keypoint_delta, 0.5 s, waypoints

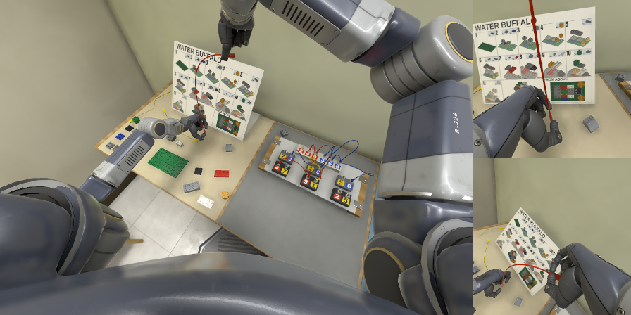R -30 253 454, -17 98 2, 9 0 100, 0, tips 18 37 106, 20 52 107, 6 45 63, -10 43 56, -22 42 51. L -134 579 455, 51 86 -1, -14 8 -99, 12, tips 18 -28 106, 18 -67 108, 6 -43 74, -10 -40 66, -22 -39 59. Base. Camera 669, 0 87 49, 100 0 0

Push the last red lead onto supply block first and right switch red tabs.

R499501499499500497500500505t500504498i500495497m500500500r500499500l501500500 L499500501499500509497500495t500495500i500505500m499500500r500500499l500500499 B500500500
